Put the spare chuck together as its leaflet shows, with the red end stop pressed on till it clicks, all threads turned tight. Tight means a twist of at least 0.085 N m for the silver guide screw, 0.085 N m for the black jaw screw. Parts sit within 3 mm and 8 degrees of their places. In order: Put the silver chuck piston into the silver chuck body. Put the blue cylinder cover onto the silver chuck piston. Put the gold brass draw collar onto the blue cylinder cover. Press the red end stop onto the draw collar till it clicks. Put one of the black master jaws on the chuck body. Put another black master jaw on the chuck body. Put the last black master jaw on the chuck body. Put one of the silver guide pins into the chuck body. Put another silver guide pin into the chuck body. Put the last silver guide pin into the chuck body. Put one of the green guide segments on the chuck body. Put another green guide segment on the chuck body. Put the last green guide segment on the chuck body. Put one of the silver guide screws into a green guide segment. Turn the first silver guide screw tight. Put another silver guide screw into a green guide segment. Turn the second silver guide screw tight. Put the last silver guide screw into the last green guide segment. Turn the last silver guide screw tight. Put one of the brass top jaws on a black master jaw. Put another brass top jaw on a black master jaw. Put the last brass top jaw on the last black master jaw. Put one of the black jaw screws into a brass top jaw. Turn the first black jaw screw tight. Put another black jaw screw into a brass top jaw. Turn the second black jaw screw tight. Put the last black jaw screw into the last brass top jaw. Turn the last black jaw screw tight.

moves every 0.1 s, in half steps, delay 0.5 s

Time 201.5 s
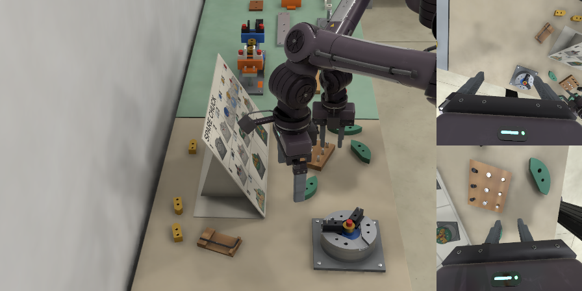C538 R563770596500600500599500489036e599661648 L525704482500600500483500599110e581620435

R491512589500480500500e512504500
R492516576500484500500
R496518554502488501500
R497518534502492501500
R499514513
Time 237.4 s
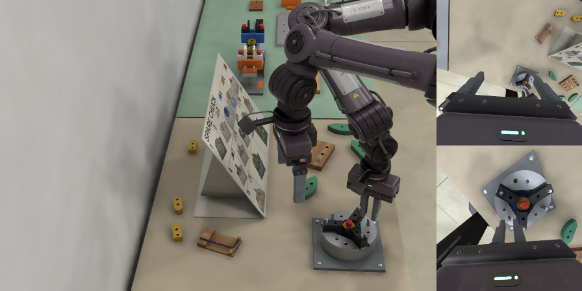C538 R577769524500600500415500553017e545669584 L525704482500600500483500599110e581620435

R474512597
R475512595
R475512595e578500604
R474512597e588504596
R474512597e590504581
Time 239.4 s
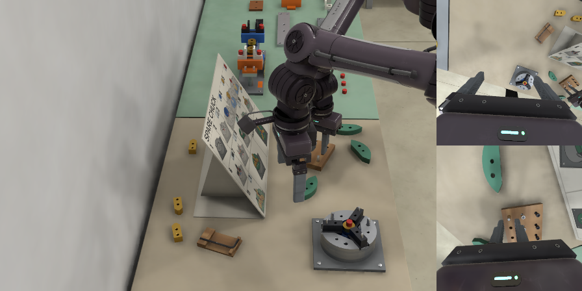C538 R556779600500600500415500553024e592663646 L525704482500600500483500599110e581620435

R503512499
R503520499
R504524498
R504524498
R502520497
R501514498e493512496
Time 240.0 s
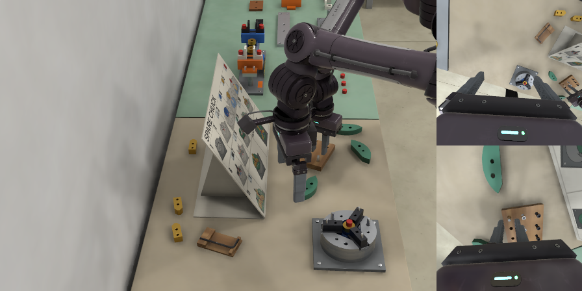C538 R556781600500600500415500553024e591663646 L525704482500600500483500599110e581620435

R501508498
hold
R501498498
R503498499502500501477
hold
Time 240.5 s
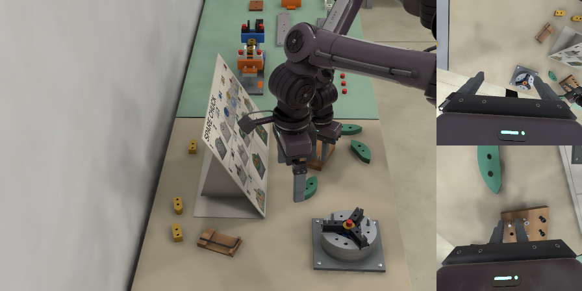C538 R556787600500600500415500553024e588666644 L525704482500600500483500599110e581620435

hold
hold
hold
hold
hold
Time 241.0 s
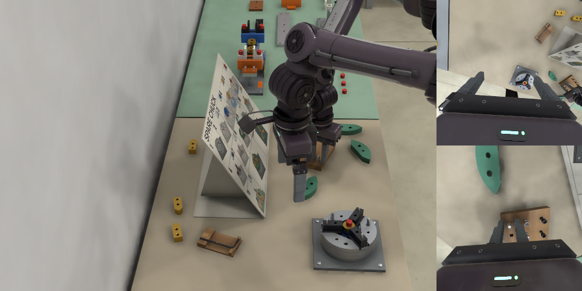C538 R557788600500600500415500553024e588666644 L525704482500600500483500599110e582620435

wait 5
R502496497
hold
hold
hold
R502492497
R502484497
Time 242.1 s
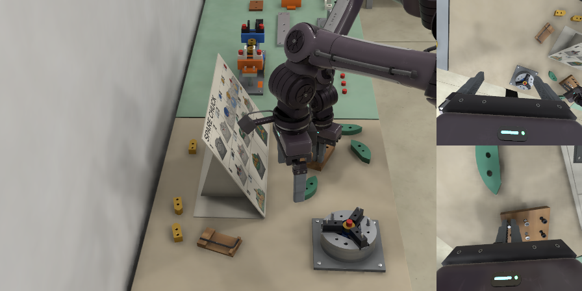C538 R557788600500600501415500553007e588666644 L525704482500600500483500599110e581620435

R503474499
R503464499
R503458488
R503454473
R507458452500500500500
R508466432
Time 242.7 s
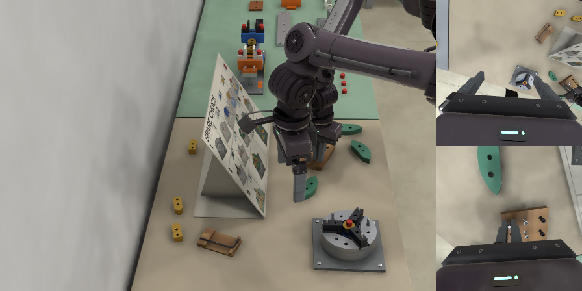C538 R557786600500600501415500553007e589666644 L525704482500600500483500599110e581620435

R507472414
R508474403
R510474399
R510476399e415506436
R510476399
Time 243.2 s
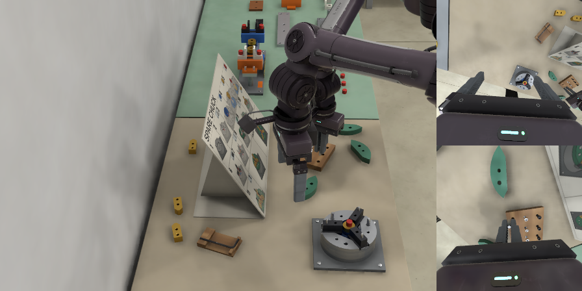C538 R557774592500600500415500553007e588664644 L525704482500600500483500599110e581620435

R510474399
R511476400
R510480399e436502407
R510484399e440486393
R508486398e447472386
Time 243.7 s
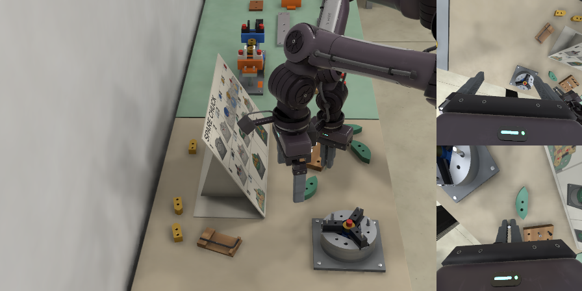C538 R558767565500600500415500553007e566667629 L525704482500600500483500599110e581620435

R508490398e461476387
R510492399e475494394
R510498407e486506406
R508506420
R507520440
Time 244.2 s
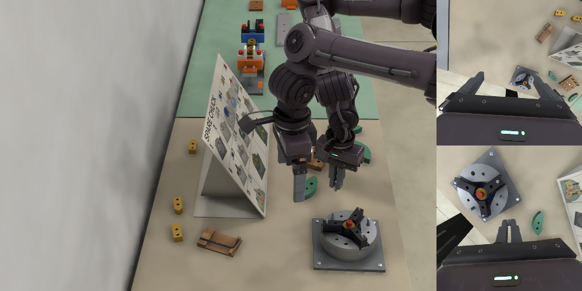C538 R559762540500600500415500553007e551667607 L525704482500600500483500599110e581620435

R504530460
R503536481
R502536497
R502528501
R502516501
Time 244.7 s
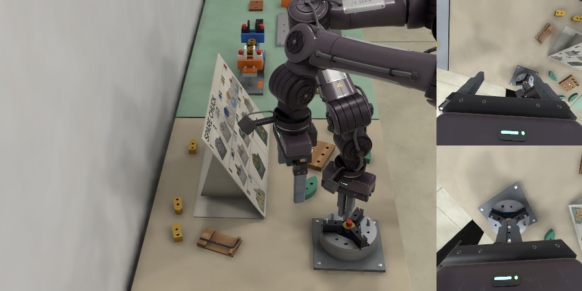C538 R561762512500600501415499553007e545666575 L525704482500600500483500599110e582620435

R502508501
hold
hold
hold
hold
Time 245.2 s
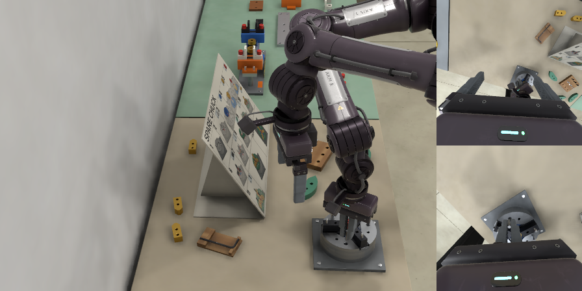C538 R561771508500600500415500553007e545671572 L525704482500600500483500599110e582620435

R502498504
hold
hold
R501500503
hold
hold
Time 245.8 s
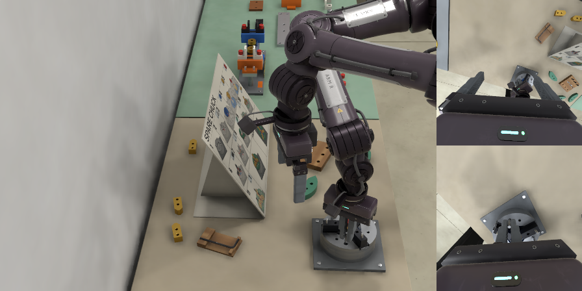C538 R561772508500600500415500553007e545672572 L525704482500600500483500599110e582620435

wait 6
R503502502
R505506503
R503508502
R502508501
R502508501
R501510503
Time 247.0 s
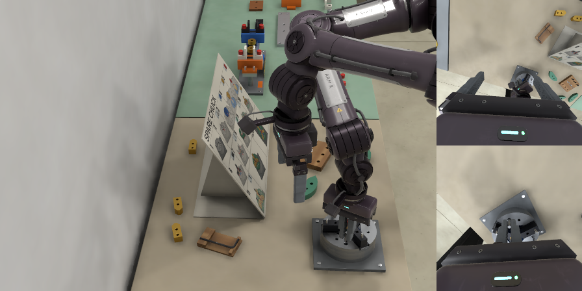C538 R561772508500600500415500553007e545672572 L525704482500600500483500599110e582620435

R501510503
R502508501
R502504501
hold
R502500501
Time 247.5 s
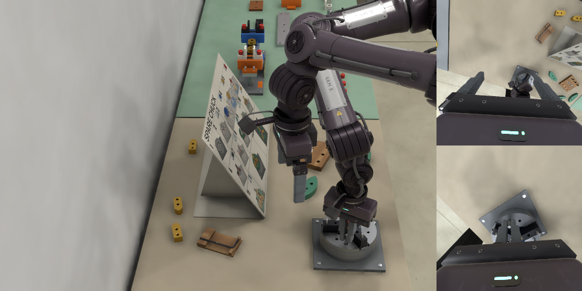C538 R561775508500600500415500553007e546673572 L525704482500600500483500599110e582620435

hold
R502500501500500500510
hold
hold
hold
hold
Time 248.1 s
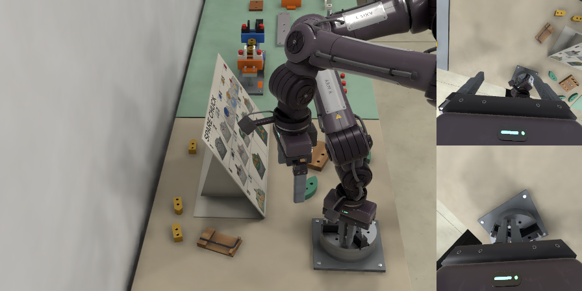C538 R561777509500600500415500553007e546674572 L525704482500600500483500599110e582620435

R503492499
R503486499
R502476501
R502464504500502500500
R502458511500506500500
R508460521500512500539
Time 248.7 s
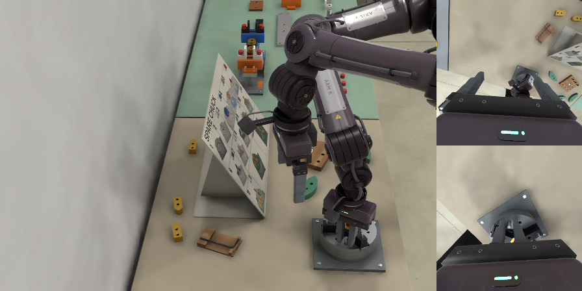C538 R561777508500600501415500553017e546674572 L525704482500600500483500599110e582620435

R514470542500524500500
R518482564500538500500
R524494584500550500500
R529502597500558500500e513500591
R530506602500560500500e522500599
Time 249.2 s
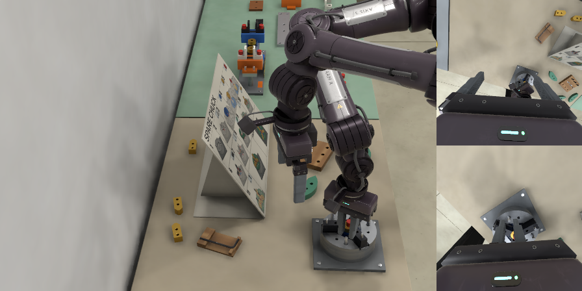C538 R561768510500600500417500556017e545669576 L525704482500600500483500599110e582620435

R530506602500562500500
R530508602500562500500
R530510602500562500500
R529512599501560498500
R529514599501560498500
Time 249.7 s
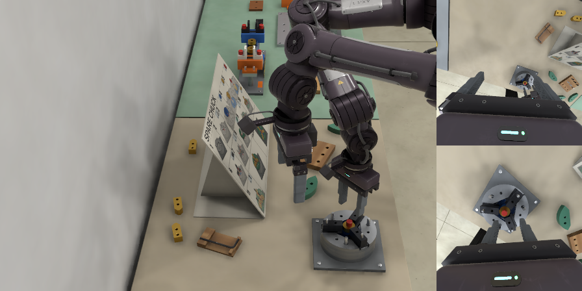C538 R568765531500600500449500586056e548670599 L525704482500600500483500599110e582620435

R528514601502562501500
R528514601502562501500
R529514599500562500500
R529514599500562500500
R529514599500560500500
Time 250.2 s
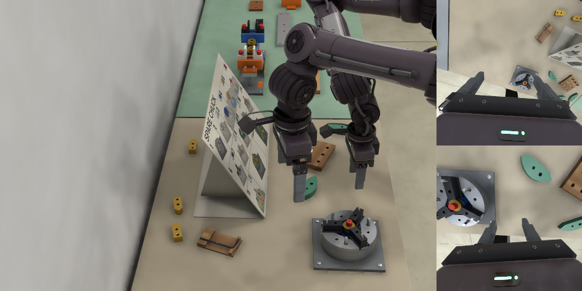C538 R576768559500600500506500600056e568670630 L525704482500600500483500599110e581620435

R529514599500560500500
R527516595502558501500e613466513
R525518587502554501500e581472504
R518522564500542500500e539478499
R513524546500528500500e513486499
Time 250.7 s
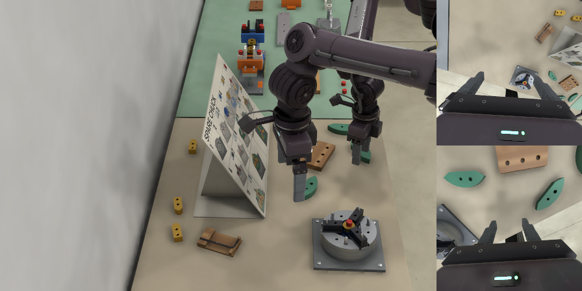C538 R584773587500600500563500578056e605661650 L525704483500600500483500599110e581620435

R507520526500516500500e493496500
R505514508
R503508499
hold
hold
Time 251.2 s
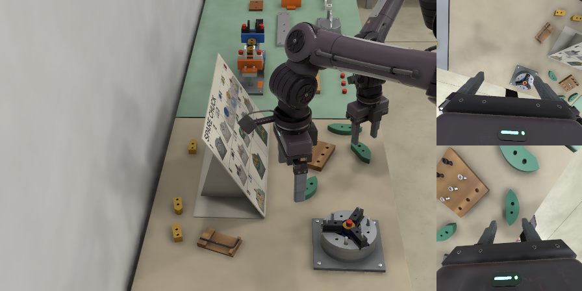C538 R590777609500600500591500542056e624654651 L525704482500600500483500599110e581620435

hold
hold
hold
R502498497
R502498494
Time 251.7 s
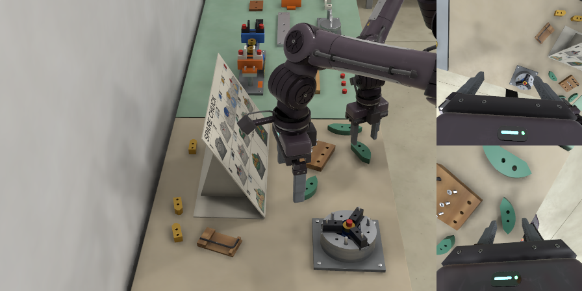C538 R591781613500600500593500536056e623654651 L525704482500600500483500599110e581620435

hold
hold
hold
R503504499
R503512499
R500522500
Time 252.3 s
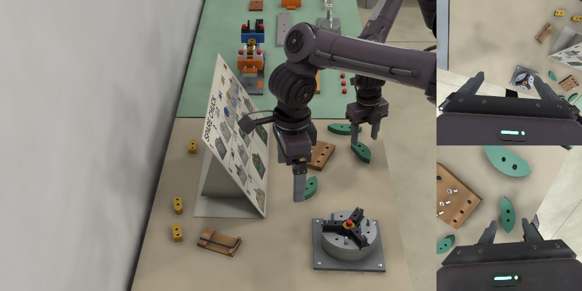C538 R591781612500600500593500536056e622654651 L525704482500600500483500599110e581620435

R500530500
R501532498
R501530498
R501522498
R501514498
hold
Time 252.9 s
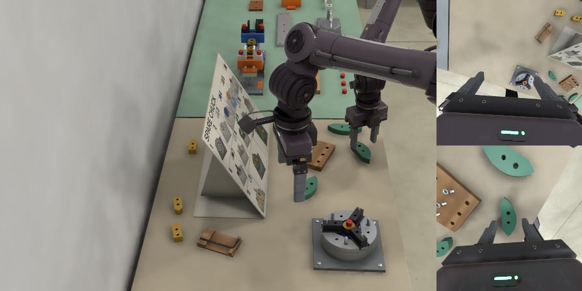C538 R591786612500600500593500536056e617656651 L525704482500600500483500599110e581620435

hold
R503498499500500500460
R503498499500500500460
R501498498502500501460
R501498498502500501460
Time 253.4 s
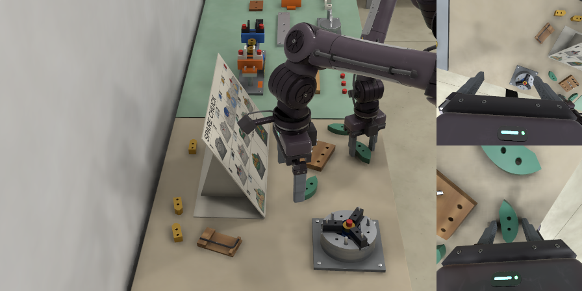C538 R590792612500600500593500536056e611659651 L525704482500600500483500599110e581620435

R504500498500500500462
hold
hold
hold
hold
hold
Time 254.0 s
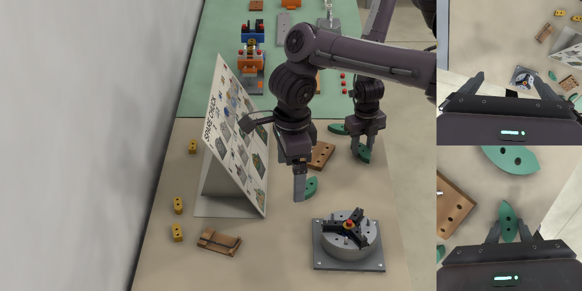C538 R590792612500600500593500536037e611659651 L525704482500600500483500599110e581620435

R502492497
R502484497
R499470497
R500460493500498500500
R495454478499488502500
R488454459499476502500
R480462438500464500500
R472470418502454501500
R467474407502448501500
